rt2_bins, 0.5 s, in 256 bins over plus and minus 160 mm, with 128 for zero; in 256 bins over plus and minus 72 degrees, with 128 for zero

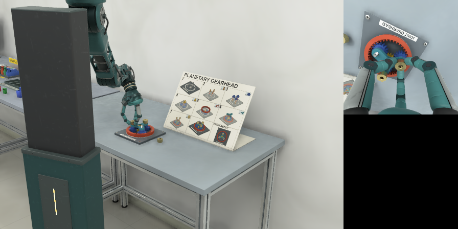R 515 62 65, 0 0 -100, 46 89 0, 21, tips 0 -19 152, 16 9 153, -16 9 152. Base. Camera -1075 -761 745, 88 34 -34, 37 -93 1

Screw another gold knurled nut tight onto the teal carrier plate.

0 128 129 129 128 128 148 202 128 122 127 133 131 128 124 130 128 128 128 128
